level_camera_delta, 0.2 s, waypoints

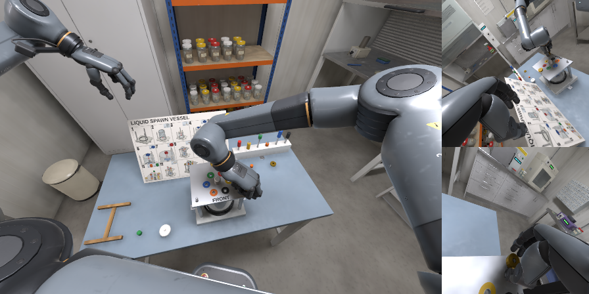R 77 473 239, 4 100 -4, 91 -6 -41, 35, tips 17 21 123, 26 72 125, 6 72 125, -13 40 66. L -330 259 461, 0 100 0, -99 0 -16, 40, tips 16 -18 123, 26 -75 125, 6 -75 125, -13 -40 67. Base. Head 10 48. Camera 671, 0 74 67, 100 0 0

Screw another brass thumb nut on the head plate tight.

R501500501501442500500t500500500i500501500m500501500r500500500 L500500500500500500501t500501500i500500500m500500500r500500500 B500500500
